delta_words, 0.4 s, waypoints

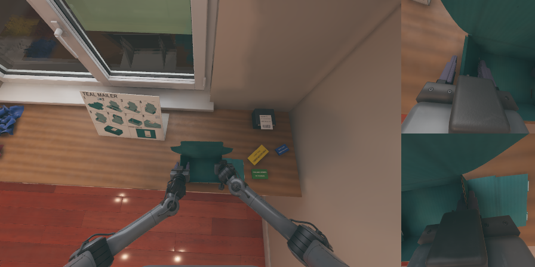R 122 963 181, 0 91 41, 100 0 0, 7. L -99 940 174, 4 73 68, 100 -3 -3, 52. Base. Head 0 69. Camera 1723, 0 93 36, 100 0 0

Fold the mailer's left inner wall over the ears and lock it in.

R down 5 tipaway 0 close 6 L left 10 down 10 near 3 tipnear 1 tipleft 2 close 1 B500500500 E501500
